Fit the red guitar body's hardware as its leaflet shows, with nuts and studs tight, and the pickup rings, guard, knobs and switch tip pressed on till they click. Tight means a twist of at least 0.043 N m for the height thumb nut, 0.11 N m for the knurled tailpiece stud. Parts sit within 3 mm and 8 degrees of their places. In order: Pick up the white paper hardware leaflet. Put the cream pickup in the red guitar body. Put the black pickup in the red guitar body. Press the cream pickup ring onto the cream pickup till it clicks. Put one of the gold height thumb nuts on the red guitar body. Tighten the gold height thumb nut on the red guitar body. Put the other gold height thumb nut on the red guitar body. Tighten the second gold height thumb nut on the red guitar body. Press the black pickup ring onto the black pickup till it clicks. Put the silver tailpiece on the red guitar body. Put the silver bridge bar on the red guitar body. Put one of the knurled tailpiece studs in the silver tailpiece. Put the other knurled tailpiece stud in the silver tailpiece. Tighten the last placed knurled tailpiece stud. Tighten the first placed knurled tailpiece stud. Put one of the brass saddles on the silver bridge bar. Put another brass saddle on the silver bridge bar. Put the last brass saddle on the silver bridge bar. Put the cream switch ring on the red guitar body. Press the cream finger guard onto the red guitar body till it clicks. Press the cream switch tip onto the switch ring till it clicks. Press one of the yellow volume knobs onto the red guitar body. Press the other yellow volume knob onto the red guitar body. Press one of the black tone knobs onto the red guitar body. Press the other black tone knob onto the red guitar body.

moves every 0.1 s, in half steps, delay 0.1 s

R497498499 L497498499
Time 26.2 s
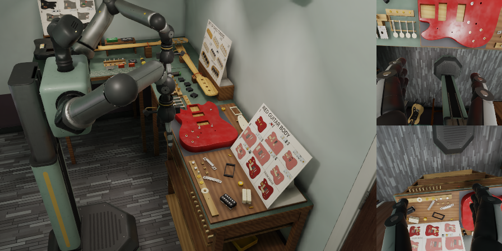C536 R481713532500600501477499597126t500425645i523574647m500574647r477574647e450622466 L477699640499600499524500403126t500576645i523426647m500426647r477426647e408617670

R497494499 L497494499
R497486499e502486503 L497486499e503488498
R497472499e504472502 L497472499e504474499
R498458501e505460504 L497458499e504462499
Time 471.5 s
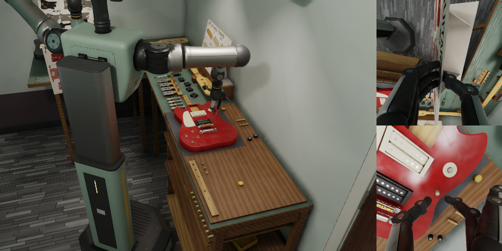C536 R548756648506599508555490583025t500476645i523600632m500518647r477600631e557644581 L351681702497600506459493591000t500509644i523493646m500494646r477494645e299602649

Rt500504500m500501500
Rt500503499i500503497m500498499
R499506498502498499500t500501500m500501501r500503497
R498516497t500501500m500499500
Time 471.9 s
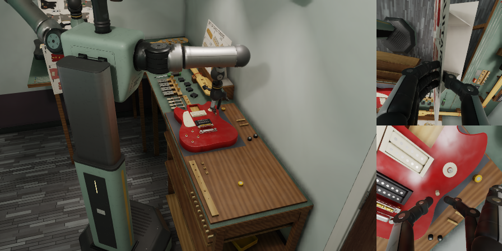C536 R548756648506599508554490583020t500479645i523599632m500516646r477599632e557644581 L351681702497600506459493591000t500509644i523493646m500494646r477494645e299602649

R498522497t500504499i500502498m500495499r500502498
R499524498t500502500i500504496m500501500r500504496
R499520498i500504496r500504496
R499516498i500504496m500504501
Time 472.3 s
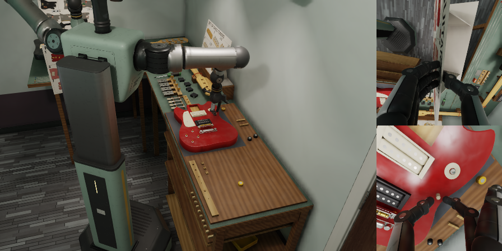C536 R548761648506599509554489584017t500481644i523598633m500515646r477599633e557646582 L351681702497600506459493591000t500509644i523493646m500494646r477494645e299602649

R499508498
hold
Ri500507494
hold
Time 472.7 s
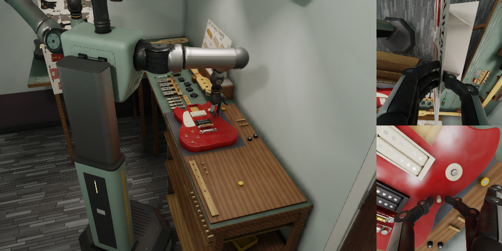C536 R547762648506599509554489584020t500481645i523598633m500518647r477599633e556647582 L351681702497600506459493591000t500509644i523493646m500494646r477494645e299602649

Ri500504496
Rt500503500i500501499m500496500
Rt500504500m500495500
Rt500504500m500495500
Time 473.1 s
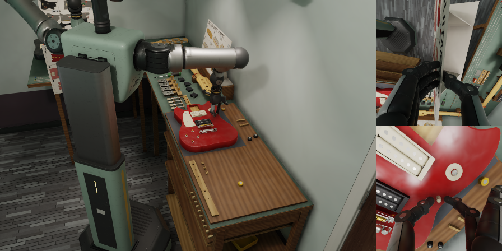C536 R547762648506599509554489584017t500482645i523601631m500516647r477599633e556647582 L351681702497600506459493591000t500509644i523493646m500494646r477494645e299602649

Rt500504500m500495500
Rt500504500m500495500
Rt500504500m500495500
Rt500499500m500499500
